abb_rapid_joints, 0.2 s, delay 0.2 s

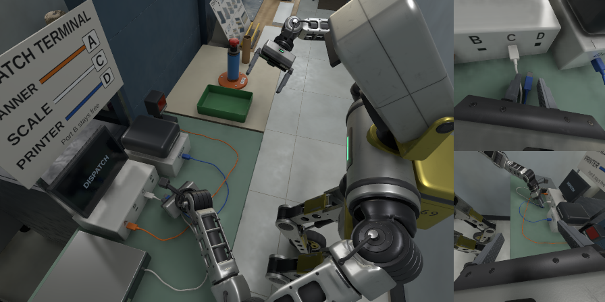R joints 54 99 -50 113 -27 64 -100, 361 -281 266, 22 84 -49, 91 0 42, 110. L joints 47 36 -60 98 33 -57 -145, 571 111 34, 66 -27 -70, -38 -92 0, 33. Torso joints 372. Base. Camera 279 437 778, 18 -60 -78, -96 -29 0
T_ROB_R: MoveAbsJ [54.0,98.7,-49.6,113.1,-27.4,64.3,-99.9], vmax, fine, tool0;
T_ROB_R: g_MoveTo 110.0;
T_ROB_L: MoveAbsJ [47.4,35.6,-60.1,97.9,32.9,-56.7,-145.1], vmax, fine, tool0;
T_ROB_L: g_MoveTo 33.0;
Set_torso [372.2];
Set_base [0.0,0.0,0.0];

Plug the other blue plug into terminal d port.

T_ROB_R: MoveAbsJ [54.0,98.7,-49.6,113.1,-27.5,64.3,-99.9], vmax, fine, tool0;
T_ROB_L: MoveAbsJ [46.6,35.1,-60.6,96.4,31.8,-55.2,-145.0], vmax, fine, tool0;
T_ROB_L: g_MoveTo 30.0;
Set_base [0.3,-0.1,0.0];
